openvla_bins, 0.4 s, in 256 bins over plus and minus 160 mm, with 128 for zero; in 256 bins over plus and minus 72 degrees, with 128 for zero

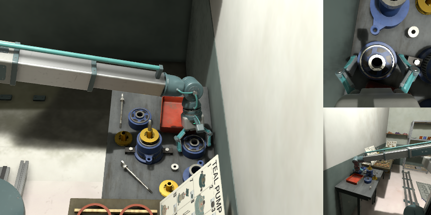R 116 145 1611, 7 92 40, -96 16 -20, 96. Base. Camera 1252, 4 -68 -73

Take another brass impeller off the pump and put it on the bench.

128 112 110 128 128 128 255 128 128 128
